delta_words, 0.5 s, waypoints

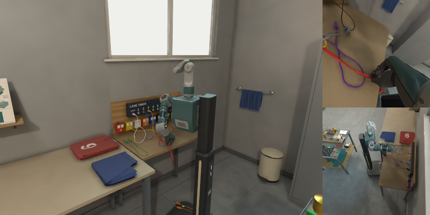R 60 732 1504, -9 99 15, 82 -1 57, 0, tips 14 38 125, 25 48 125, 5 52 126, -10 43 56, -22 42 51. Base. Camera 1556, 0 26 96, 100 0 0

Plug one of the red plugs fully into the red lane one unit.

R left 5 up 93 near 3 cw 6t503525490i496490496m501489493r500500500l500500500 B500500500
